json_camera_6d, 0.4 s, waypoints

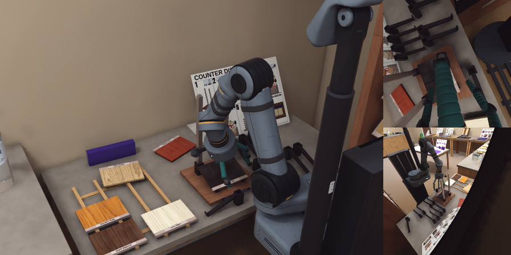R 138 144 1526, 27 55 79, 75 40 -53, 109. Base. Camera 1037, 0 -85 -53
{"arm": {"position": [0.138, 0.144, 1.526], "rotation": [0.609, -0.734, 0.301, 0.746, 0.403, -0.530], "gripper": 0.109}, "base": [0.000, 0.000, 0.000]}

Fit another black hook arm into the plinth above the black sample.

{"arm": {"position": [0.115, 0.200, 1.465], "rotation": [0.803, -0.521, 0.289, 0.549, 0.457, -0.700], "gripper": 0.051}, "base": [0.000, 0.000, 0.000]}
